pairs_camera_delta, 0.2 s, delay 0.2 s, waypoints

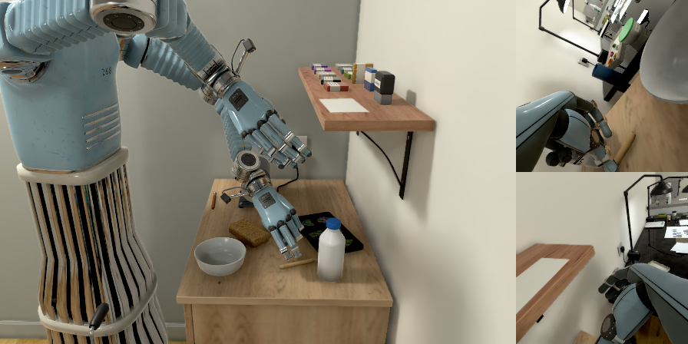R 69 -74 847, 68 43 60, 29 58 -76, 108, tips 16 23 126, 25 155 127, 7 155 127, -11 156 122, -28 156 103. L 78 194 1021, 42 79 45, -30 -34 89, 39, tips 16 -54 128, 26 -110 128, 7 -109 128, -9 -63 72, -21 -61 63. Camera 616, -1 -93 -38

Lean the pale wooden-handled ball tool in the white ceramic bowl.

R: position x=+0 y=+1 z=+0 | L: position x=+4 y=+4 z=+1 rotation rx=-2.9 ry=-4.3 rz=+8.8 grip=-18 thumb thumb_x=+0 thumb_y=-16 thumb_z=-1 index index_x=+0 index_y=+3 index_z=+0 middle middle_x=+0 middle_y=+1 middle_z=+0 ring ring_x=+0 ring_y=+0 ring_z=+0 little little_x=+1 little_y=+0 little_z=+0
